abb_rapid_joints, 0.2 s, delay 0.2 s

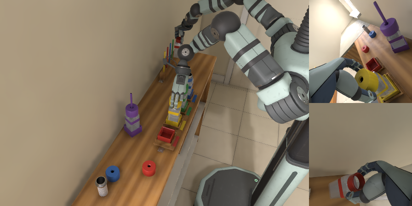R joints 118 36 22 71 43 1 -3, 603 -473 117, 1 0 -100, 65 -76 0, 53, tips 13 7 104, 20 72 106, 5 72 105, -8 34 56. L joints 127 -19 39 90 73 -46 91, 444 96 153, 1 1 -100, 17 -99 0, 63, tips 12 -1 104, 20 -77 105, 5 -77 105, -8 -34 55. Torso joints 787. Base. Camera 245 875 875, 26 -69 -68, -93 -37 2
T_ROB_R: MoveAbsJ [117.9,35.6,21.6,71.0,43.1,0.7,-3.0], vmax, fine, tool0;
T_ROB_R: g_MoveTo 52.5;
T_ROB_R: Set_thumb [12.6,6.8,104.4];
T_ROB_R: Set_index [19.8,71.9,105.6];
T_ROB_R: Set_middle [5.4,71.9,105.5];
T_ROB_R: Set_ring [-8.3,34.0,55.8];
T_ROB_L: MoveAbsJ [127.4,-18.7,38.6,89.8,72.5,-45.7,90.7], vmax, fine, tool0;
T_ROB_L: g_MoveTo 63.4;
T_ROB_L: Set_thumb [12.0,-0.9,104.5];
T_ROB_L: Set_index [20.3,-77.1,105.0];
T_ROB_L: Set_middle [5.2,-76.7,104.9];
T_ROB_L: Set_ring [-8.3,-33.8,55.4];
Set_torso [787.4];
Set_base [0.0,0.0,0.0];

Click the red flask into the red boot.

T_ROB_R: MoveAbsJ [117.8,35.6,21.6,70.9,43.1,0.6,-3.0], vmax, fine, tool0;
T_ROB_R: g_MoveTo 53.0;
T_ROB_R: Set_thumb [12.7,6.7,104.4];
T_ROB_R: Set_index [20.0,71.5,105.6];
T_ROB_R: Set_middle [5.4,72.0,105.5];
T_ROB_R: Set_ring [-8.3,34.0,56.1];
T_ROB_L: MoveAbsJ [127.1,-19.1,38.1,88.6,72.8,-47.2,90.8], vmax, fine, tool0;
T_ROB_L: g_MoveTo 62.4;
T_ROB_L: Set_thumb [12.6,-1.9,104.5];
T_ROB_L: Set_index [20.3,-75.6,105.0];
T_ROB_L: Set_middle [5.2,-75.8,104.9];
T_ROB_L: Set_ring [-8.2,-33.8,55.6];
